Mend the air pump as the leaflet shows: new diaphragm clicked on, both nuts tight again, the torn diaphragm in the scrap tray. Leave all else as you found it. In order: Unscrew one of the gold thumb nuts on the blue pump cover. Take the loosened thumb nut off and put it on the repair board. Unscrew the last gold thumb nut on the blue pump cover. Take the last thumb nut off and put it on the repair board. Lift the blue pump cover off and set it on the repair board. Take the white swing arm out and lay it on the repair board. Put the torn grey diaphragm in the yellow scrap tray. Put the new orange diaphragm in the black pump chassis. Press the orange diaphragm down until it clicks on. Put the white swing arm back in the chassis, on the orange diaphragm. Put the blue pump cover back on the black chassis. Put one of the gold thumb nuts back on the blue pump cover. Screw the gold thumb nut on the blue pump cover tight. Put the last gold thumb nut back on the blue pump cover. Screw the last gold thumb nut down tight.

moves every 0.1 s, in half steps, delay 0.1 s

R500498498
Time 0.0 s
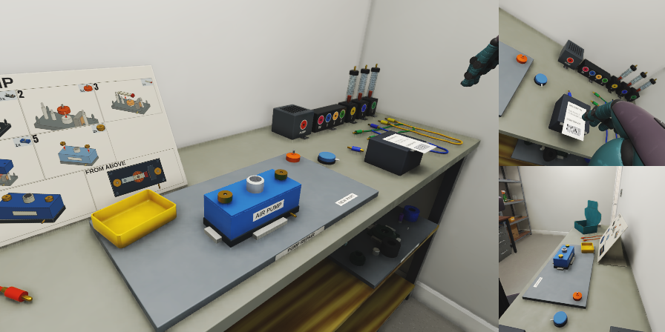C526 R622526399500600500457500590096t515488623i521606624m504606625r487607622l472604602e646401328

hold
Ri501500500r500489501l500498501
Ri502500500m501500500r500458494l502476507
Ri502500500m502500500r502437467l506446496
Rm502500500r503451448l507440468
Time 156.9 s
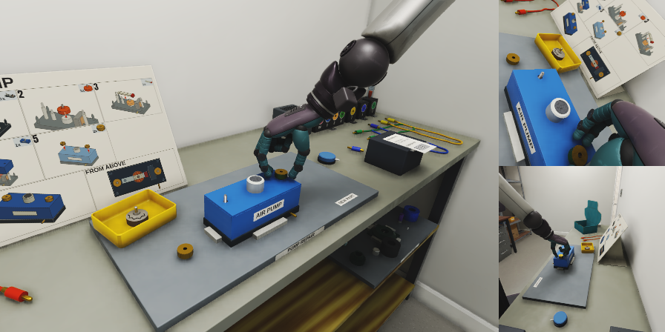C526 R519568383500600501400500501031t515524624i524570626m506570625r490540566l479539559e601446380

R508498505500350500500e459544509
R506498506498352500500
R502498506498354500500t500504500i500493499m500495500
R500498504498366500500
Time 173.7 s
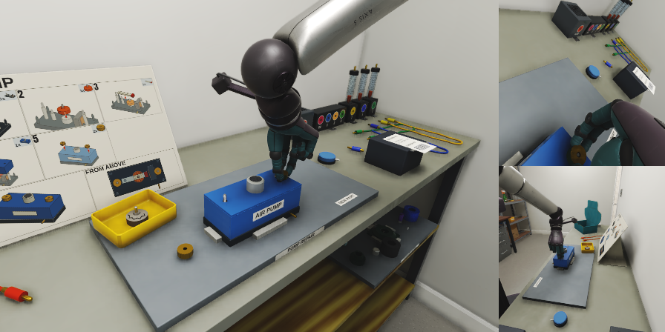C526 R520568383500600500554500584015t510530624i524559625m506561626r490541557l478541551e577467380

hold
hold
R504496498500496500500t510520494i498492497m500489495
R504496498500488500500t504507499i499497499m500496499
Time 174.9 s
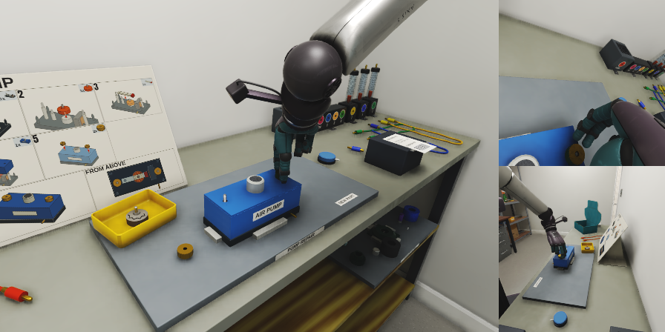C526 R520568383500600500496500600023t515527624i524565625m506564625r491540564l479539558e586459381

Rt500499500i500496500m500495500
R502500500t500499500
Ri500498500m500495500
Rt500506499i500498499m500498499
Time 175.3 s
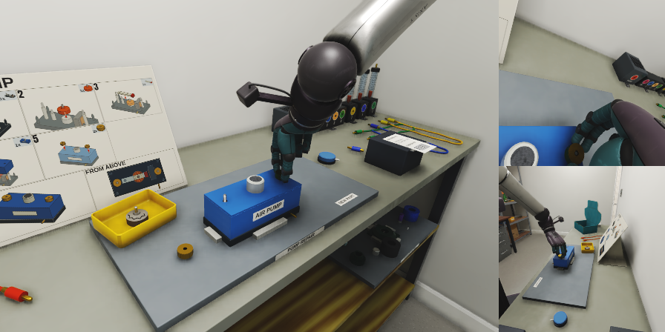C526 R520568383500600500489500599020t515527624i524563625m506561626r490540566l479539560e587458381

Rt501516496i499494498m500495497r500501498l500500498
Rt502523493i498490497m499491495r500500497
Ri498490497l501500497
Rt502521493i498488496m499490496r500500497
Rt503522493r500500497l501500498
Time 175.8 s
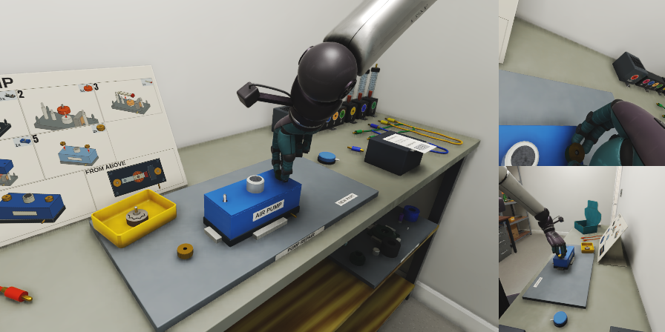C526 R520568383500600500489500599016t515530624i523563625m506559625r491540563l479539557e587458381

Rl500500498
R502498498500512500500t503523492r499500497l500500498
R502498498500532500500t503524492i498487496l500500498
R502500500500556500500t503524491m500490495r500501497l500500498
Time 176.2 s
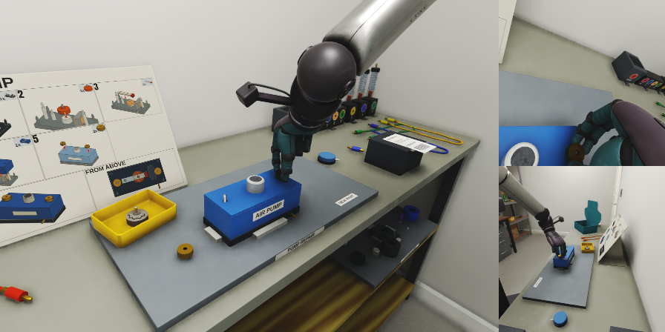C526 R520568383500600500492500600016t514530624i523562625m505559625r490540560l479540554e587458381

R502500500500574500500l500501498e460538495
R502500500500582500500
R502498498500582500500t508524491i498489496r499501499l500501499
R504498498500568500500
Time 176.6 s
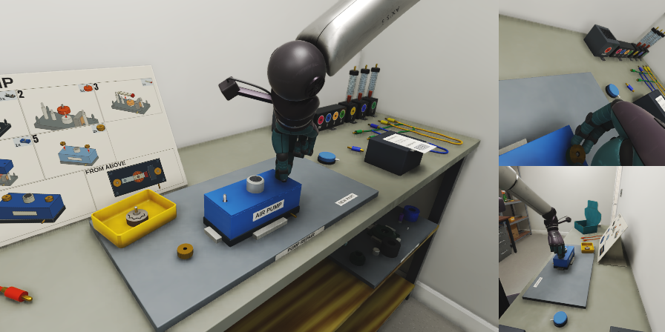C526 R520568383500600500535500594014t507531623i524560625m506560625r490541557l479541552e580464380

Rt513524491m500488494r500501499l500501499
R504498498500522500500t515524492r500501499
hold
R504498498t517524491m499487494r500501499
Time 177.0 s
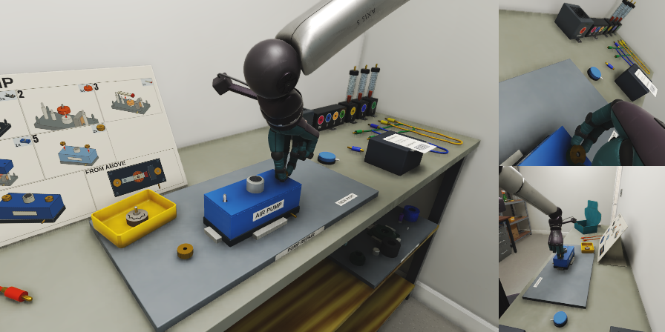C526 R520568383500600500552500586014t507531623i524559625m507560625r490542556l478542551e577467380

hold
Rt518525491
R504498498500498500500t509513497i499495498m499493497
R504496500500492500500t499500500i500499500m500499500
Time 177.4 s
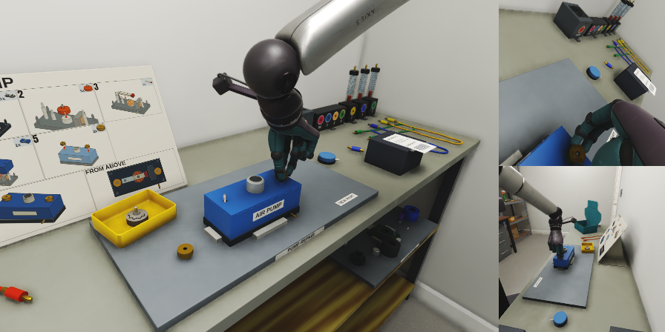C526 R520568383500600500552500586015t509530623i524560625m507560625r490543556l478542551e577467380

R504496500500490500500t499498500i500502500m500502500
Rt500496500i500504500m500504500
Rt502491500i500511500m500512500r500499502l500499501
Rt505491500i500511500r500499504l501497503
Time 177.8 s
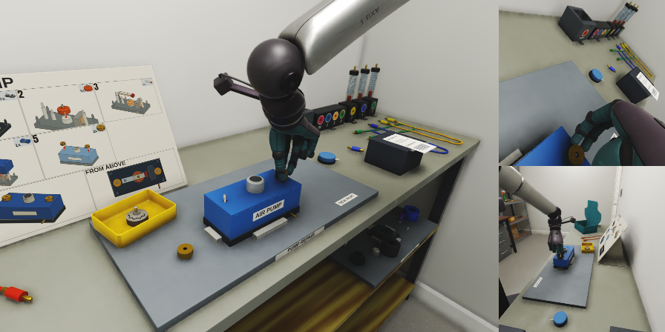C526 R521568383500600501548500588022t507527623i524563625m506563625r490543556l478542551e578466380

R500498498t506495500r500497505l501498505
Rt505499501r500499506l500499503
Rt503501501l500500502
Rr500500504l500500502
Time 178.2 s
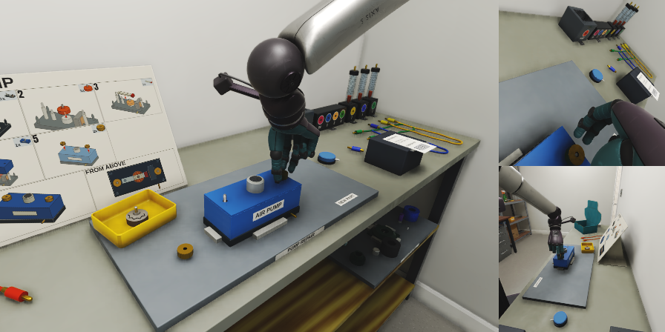C526 R520568383500600500548500588038t514520624i524573625m507573625r490540562l478539555e578466380

R502496498
R502482498r500500502l500500502
R500468496500498500500e512486503
R487460485500490500500l501500502e500478498
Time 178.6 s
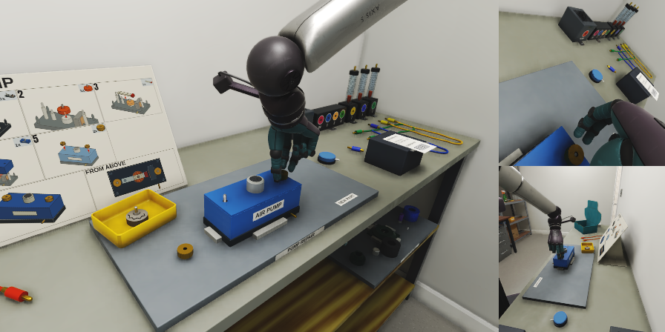C526 R520566383500600500547500588037t514521625i524573625m507573625r490540565l478539558e578464380

R470460470500478500500e486476493
R448466448500466500500e465480485
R431474431500456500500e451486480
R420482420500452500500e440496475
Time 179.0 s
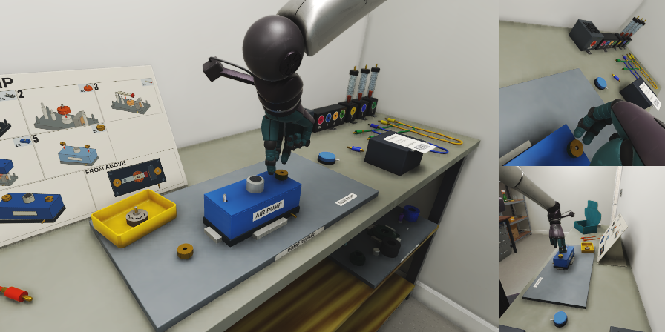C526 R515561378500600500536500593037t514521625i524573625m507573625r490540566l479539559e577462379

R414490415500450500500e436502473
R412498413500448500500
R413506411500448500500
R412516413500448500500
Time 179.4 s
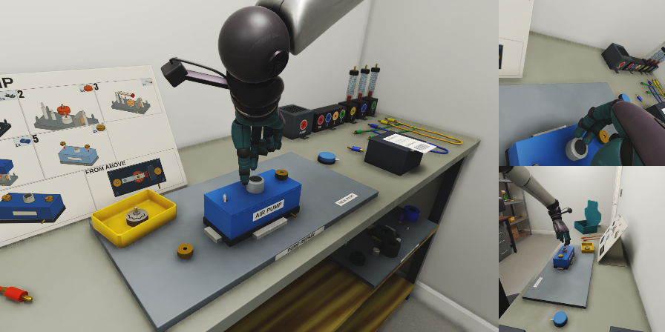C526 R501560365501600500509500600037t514521625i524573625m507573625r490540566l479539559e567461375

R414528413500450502500
R420544420500450502500e440536465
R427558426500450502500
R442572441500448500500
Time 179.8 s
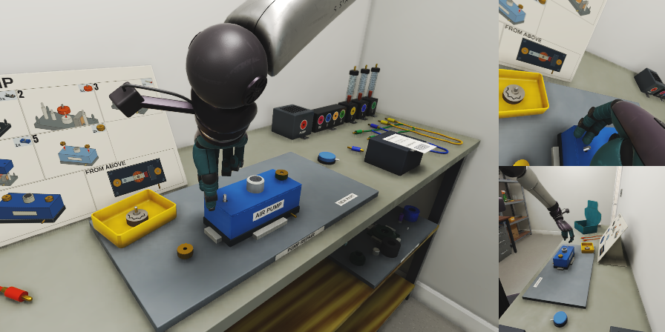C526 R487565352500600500481500598037t514521625i524573625m507573625r490540566l479539559e556464369

R459578455500450500500
R476568472500454502500
R489552485500460502500
R498530494500472502500
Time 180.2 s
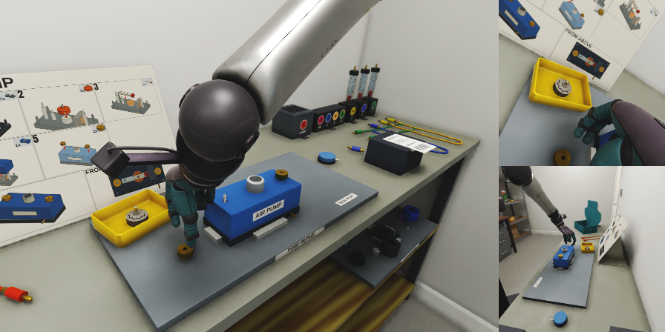C526 R480577345501600501456500590037t514521625i524573625m507573625r490540566l479539559e550471365

R502514498
hold
hold
hold
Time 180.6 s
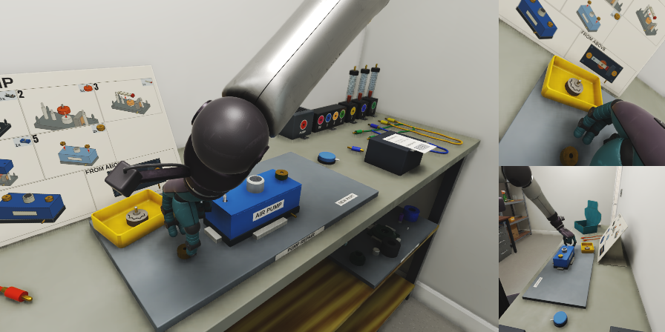C526 R479579344500600501447500585037t514521625i524573625m507573625r490540566l479539559e550472365

R502512500
R502524502
R502530500e498526498
R504528500t501506500i499496501m500495500e498524498
R502518500e498520498
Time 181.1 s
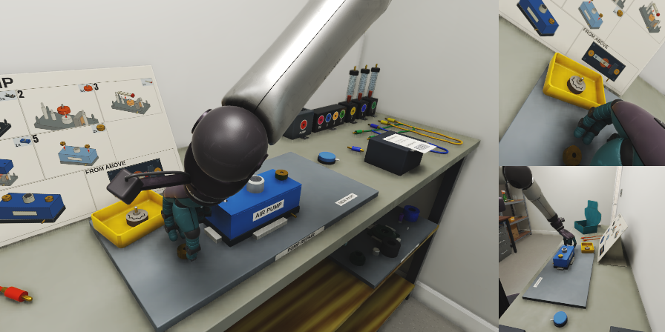C526 R479583345500600500448500585037t514521625i524573625m507573625r490540566l479539559e549475365

R502510500t500505500i500496500m500495500
Rt500505500i500494500m500495500
R502500498498500500500t500505500i500494500m500495500
Rt500505500i500494500m500495500
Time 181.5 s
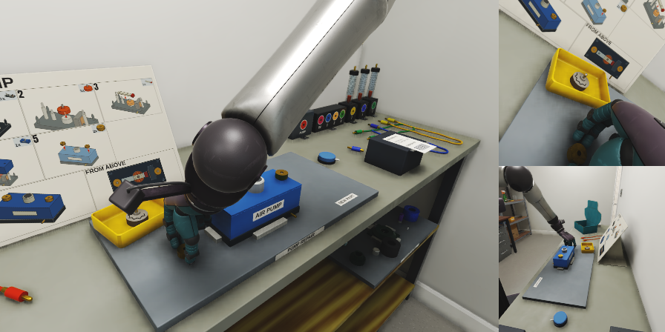C526 R479585345500600500448500585024t515527625i524566626m507566625r490540566l479539559e549477365

Rt500506500i500494500m500495500
Rt500503499i500498499m500499499
Rt501507498i499498499m500498499r500500499l500500499
Rt501508498i499498499r500500497l500500498
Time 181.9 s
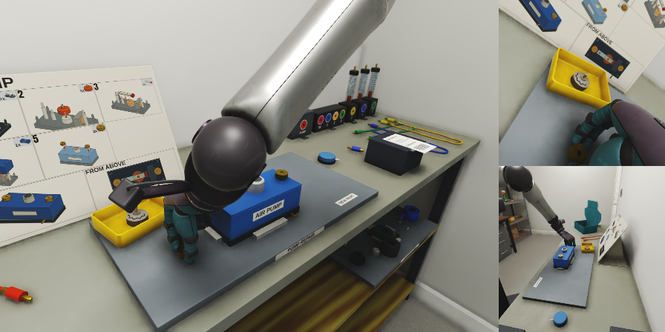C526 R479585345500600499448501585020t515528625i524563626m507563626r490540566l479539559e550477365

Rt501508498i500497499m499496499l500500497
Ri500496499r500500497
Rr500500497l500500498
hold
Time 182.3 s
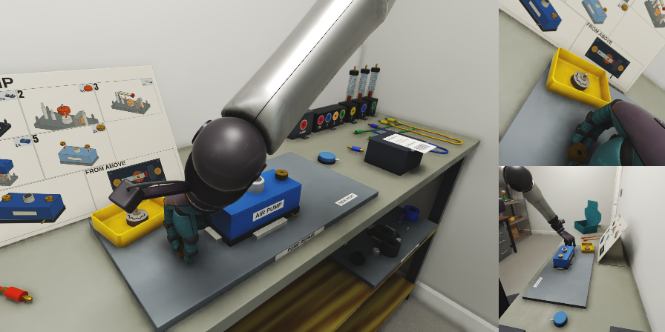C526 R479585345500600500448501585019t515529625i524563625m506563626r490540563l479539556e550477365

R504496500r499501498l500501498
R504490500
R506470502502490500500
R508448505500478500500
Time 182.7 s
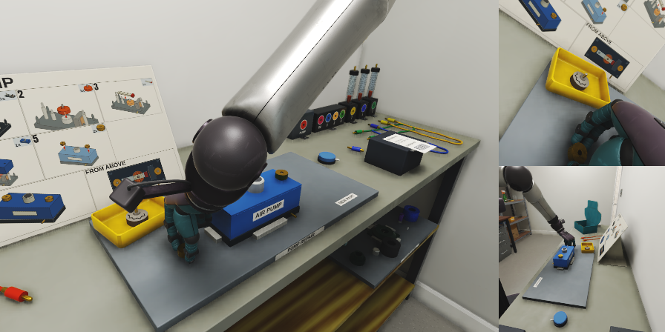C526 R479584345500600500447500585019t515529625i524563625m506563626r490541560l478540554e550476365

R517424515500464500500
R528408528500456500500e571410544
R543404545500452500500e591400547
R554408556500450500500
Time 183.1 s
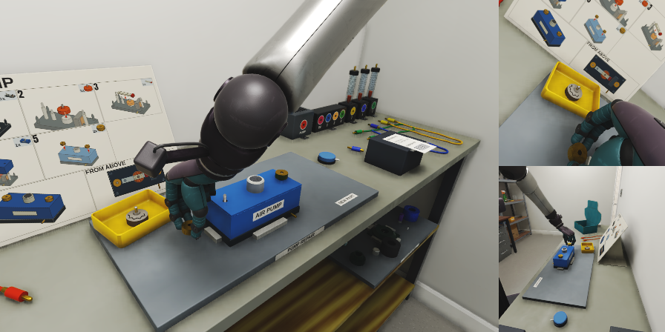C526 R482573348500600500432500574019t515529625i524563625m506563626r490541560l478540554e555466369

R562422561500448500500
R560438559500448500500
R550458548500452502500
R537474535500460502500
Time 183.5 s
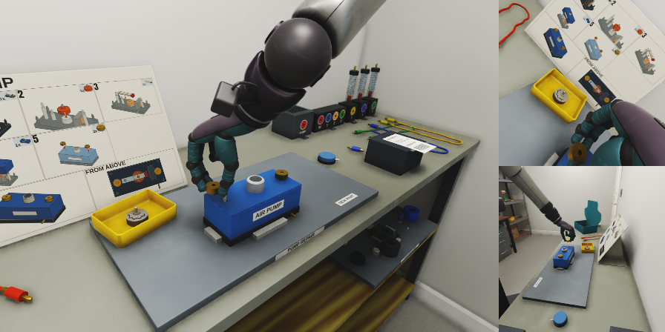C526 R491560358500600500413500549019t515529625i524563625m506563626r490541560l478540554e575448375

R524488522500472500500
hold
hold
hold
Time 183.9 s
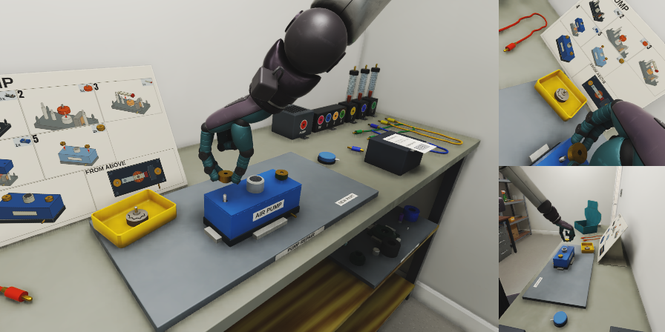C526 R494559361500600500408500538019t515529625i524563625m506563626r490541560l478540554e579444376

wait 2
R500506498
R500516498
R500528498e501538512
R500534498e501544514
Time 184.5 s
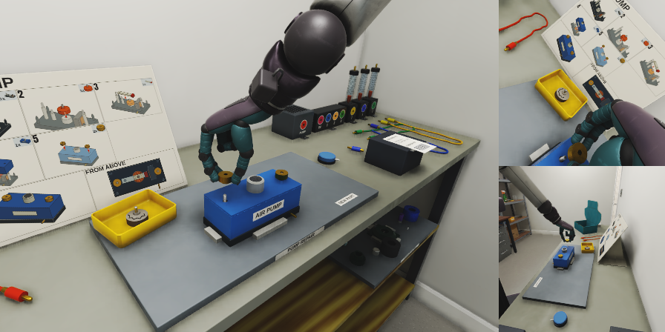C526 R494560361500600500408500538019t515529625i524563625m506563626r490541560l478540554e578445376

R502530498e501540512
R502524498e499530508
R504522500e500526506
R504522498500504502500e500526506
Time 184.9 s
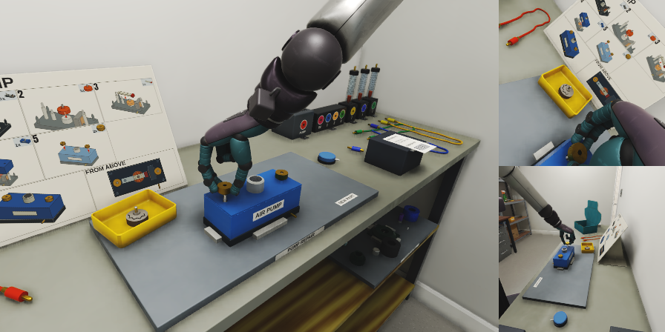C526 R494565361500600500407500538019t515529625i524563625m506563626r490541560l478540554e578451378

R504516500500522502500e498530506
R502508498500542502500t499507498i499496499m501496498r500501499e490530503
R502502498500560500500e476534498
R502500498500568500500
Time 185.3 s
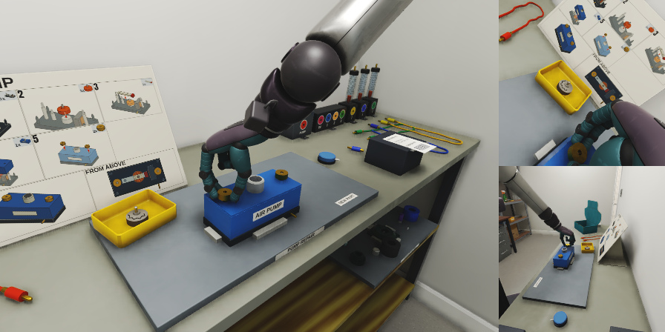C526 R494568361500600500411500546018t515530625i524563625m506563626r490541560l478540554e578456378

R502500498500570500500t502507499
R502500498500570500500
R502500498500570500500e457532487
R502500498500564500500
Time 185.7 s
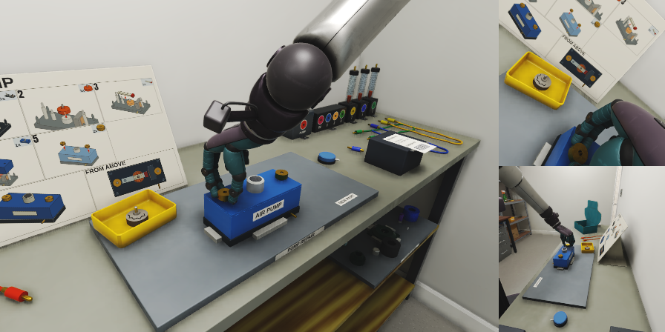C526 R494568361499600500439500579018t513530625i524562625m507563625r490542559l478540554e571461377

R502500498500546498500t504507498m499496499
hold
hold
R504498498500504500500
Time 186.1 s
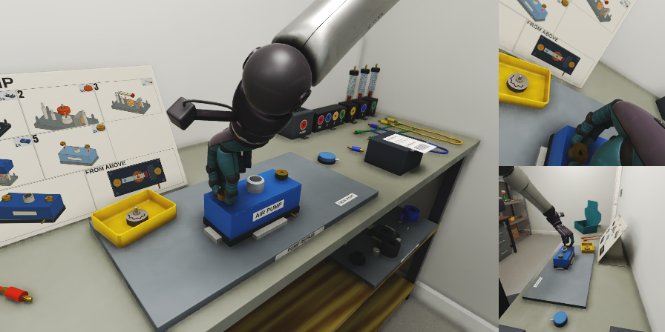C526 R493568361500600500459500591018t514530624i524562625m506563625r490542559l478540554e567464376

hold
hold
R502498498500530500500
R502498500500562500500e463528483
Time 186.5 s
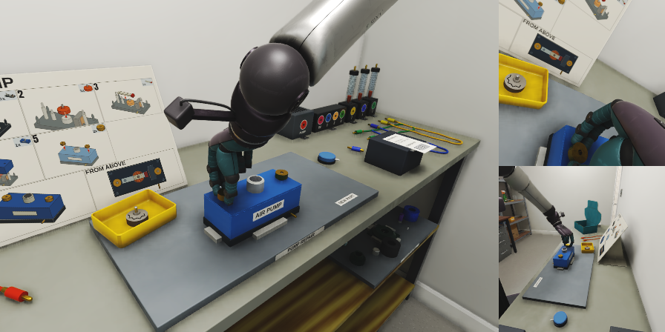C526 R494568361500600500461500592018t514530624i524563625m506563625r490542559l478540554e567464375

R502498500500598500500t502506499i499497499
R502498500500620500500
R502498500500634500500t502506499m500497499r500500501e437568461
R502498498500640498500
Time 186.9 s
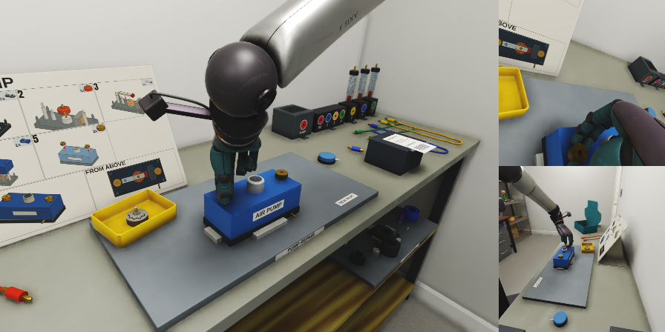C526 R493568361499600499512501599019t514529625i523562625m506563625r490542559l478540554e558472371

R502498498500642498500
R504498500500642498500e449546458
R504498500500630498500l501500501e457524463
R504498500500606498500t502504499i500498500e462508469
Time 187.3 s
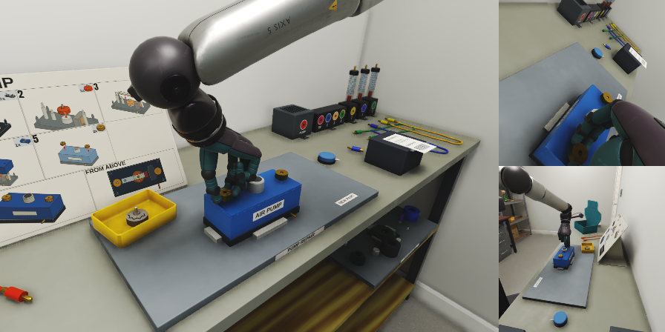C526 R494568361500600500578500563019t514529625i523562625m506563625r490542560l478540554e550480364

R502496500500544500500t501502500i500499500m500499500l500500499
R502494500500478500500t500499500i500501500m500501500l500500499
R502494498500418502500t500497500i500503500m500504500
R502496498500380500500t500495500i500505500m500505500
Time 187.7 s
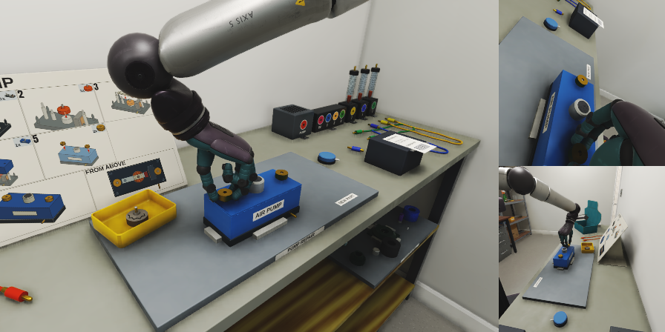C526 R494568361500600500589500545021t514528625i524563626m506564626r490542560l478540554e548477363

R502496496500360500500t500495500i500506500m500506500r500500502l500500502
R504498496500352500500t501497500m500503500r500498503l501498503
R504498496500350500500t501500500r500498503e559432539
R506498494500350500500r500499503l501499502
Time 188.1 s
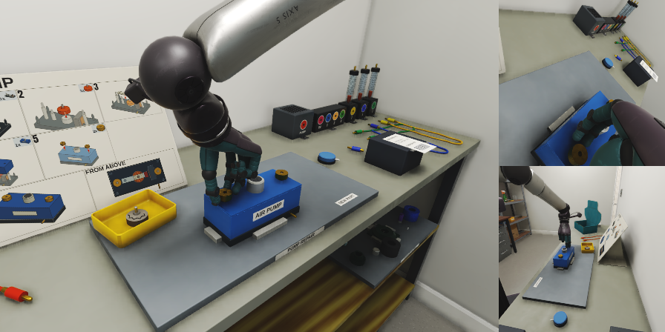C526 R493568361500600500544500590031t514523625i524569626m506570626r490541562l479539556e552469366

R506498494502350500500
R506498494502350502500r500500502l500500501e585438539
R506498494500350502500l500500501
R508498497500350500500r500500501e590448531
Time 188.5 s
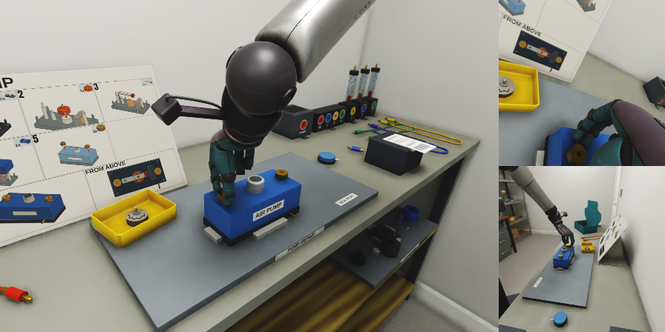C526 R493568361500600500463500593031t515524625i524570626m506570626r490540565l479538558e563458372

R508498499500350500500l500501501
R508498499500350502500
R506496502500350502500l500501501
R506496502500350502500
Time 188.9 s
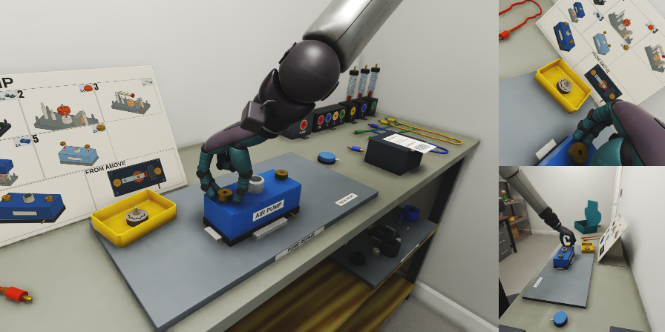C526 R494568360500600500403500526031t515524625i524570626m506570626r490540566l479539559e575448375

R506496504498350502500
R506496504498350500500e455518487
R506498506498350500500
R504498506500350500500
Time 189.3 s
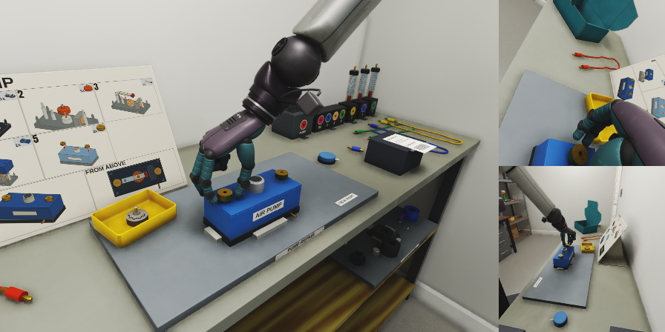C526 R494568361500600500411500455031t515524625i524570626m506570626r490540566l478539560e572447374

R502498506500350500500
R500498504500354498500t500506500i500494500m500494500
R498498502500366498500
R498498500500390498500t500506500i500494500m500494500
